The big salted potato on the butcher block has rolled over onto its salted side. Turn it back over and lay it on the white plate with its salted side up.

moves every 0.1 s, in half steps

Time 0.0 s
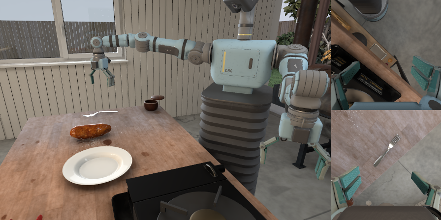C520 R411570550500600500410500543120e472513551 L584584373500600500591500457120e608545425

R500500500500500500481
R500504487499504502500
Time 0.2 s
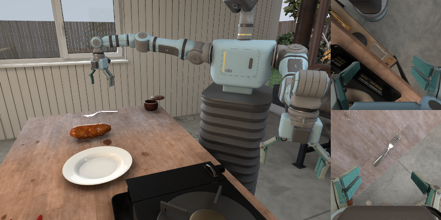C520 R411571550500600500410500543116e472513551 L584584373500600500591500457120e608545425

R503512466497510503500
R506518444495514506500
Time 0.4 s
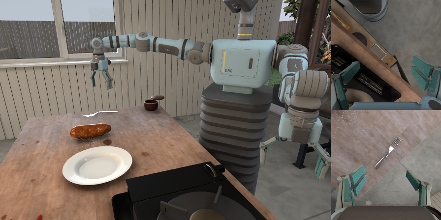C520 R411572545498600499412499547101e472513553 L584584373500600500591500457120e608545425

R504520425492518509500
R505520412491520513500
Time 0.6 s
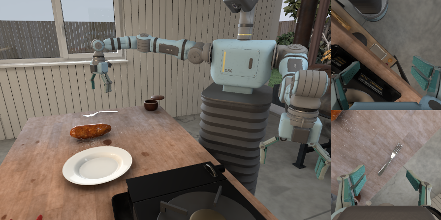C520 R412574537495600497415497553101e473514555 L584584373500600500590500457120e608545425

R507520406490522515500
R511520398487522518500e502562520 Le501500498
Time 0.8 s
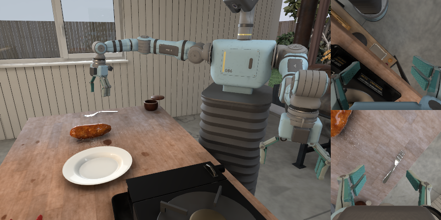C520 R413576527489599495420494559101e473517557 L584584373500600500590500457120e608545425

R514520398486522520500e498568511
R515520394482524521500e498566499
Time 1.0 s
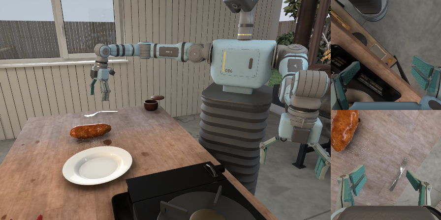C520 R414579517480598492426490566101e473524559 L584584373500600500590500457120e608545425

R518522399483524520500
R519520398480524520500
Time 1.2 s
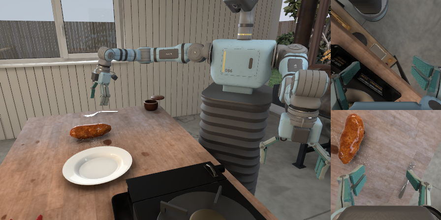C520 R416581507473596489432489573101e473530558 L584584373500600500590500457120e608545425

R520520396479526521500
R524520402479526521500
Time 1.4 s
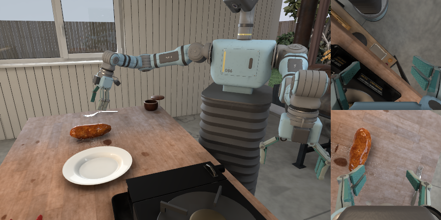C520 R419583497464592485441490580101e473540554 L584584373500600500591500457120e608545425

R526518409477524520500
R526514417477524517500
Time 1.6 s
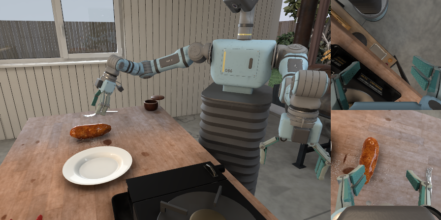C520 R421584487456588482449492586101e474549549 L584584373500600500591500457120e608545425

R526510430479520516500
R523506443481518513500
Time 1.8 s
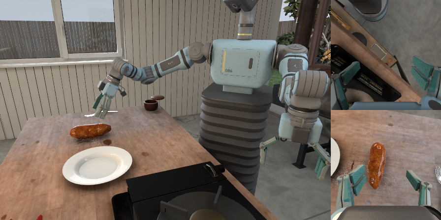C520 R424585481450584480456495590101e476555545 L584584373500600500590500457120e608545425

R520504452482516511500
R515502468488510508500
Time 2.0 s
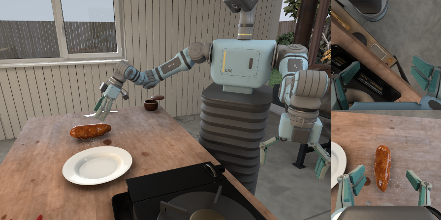C520 R426585476446581478461499592101e478561541 L584584373500600500590500457120e608545425

hold
hold
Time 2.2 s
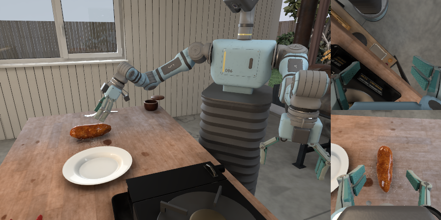C520 R426585475445580477462500592101e479562539 L584584373500600500590500457120e608545425

hold
hold
